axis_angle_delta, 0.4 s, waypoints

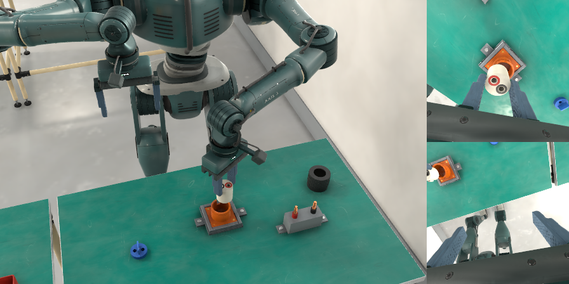R 378 -175 290, 0 0 -100, 0 -100 0, 110. L 504 19 118, -1 0 -100, 60 -80 -1, 39. Base. Camera 1252 -157 958, -72 14 -67, 20 98 -1

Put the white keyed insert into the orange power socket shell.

right position: 0.0 0.0 0.0
left position: 0.5 -1.5 -1.1; rotation: -0.03 -0.03 1.00 8.1; gripper: 2.9
